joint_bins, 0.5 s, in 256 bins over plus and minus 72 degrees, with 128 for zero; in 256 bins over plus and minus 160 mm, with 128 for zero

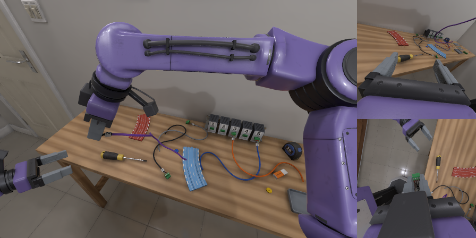R joints 134 18 77 93 -24 -72 10, 433 99 1147, 11 49 -87, 98 -19 1, 19. L joints 137 65 9 98 46 -62 81, 529 280 941, 38 -90 -22, -89 -42 19, 94. Torso joints 693. Base. Camera 131 -22 1417, 72 -20 -67, -27 -96 0

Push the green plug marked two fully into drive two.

131 130 125 130 128 128 134 0 128 128 128 128 128 128 128 255 128 128 128 128
